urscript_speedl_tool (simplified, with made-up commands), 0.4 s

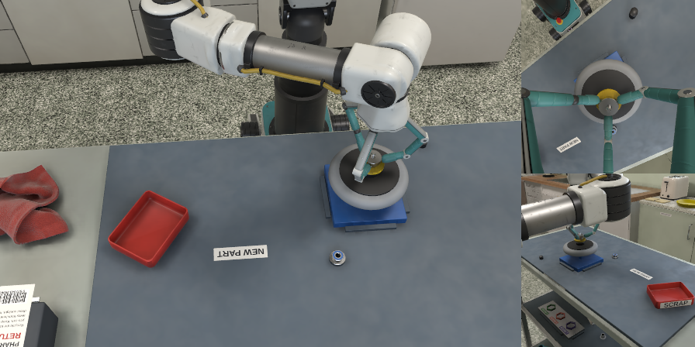R 188 822 605, 0 100 0, 51 0 -86, 33, tips 0 -23 168, 21 12 167, -19 11 167. Camera 928, -1 81 59, 100 2 0

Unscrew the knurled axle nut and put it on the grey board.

speedl(in_tool([0.003, -0.001, 0.001, 0.01, 0.00, 2.04]), a=5)
rq_move(196)
set_thumb([0.000, -0.007, 0.000])
set_index([0.004, 0.003, 0.000])
set_middle([-0.009, 0.005, 0.000])
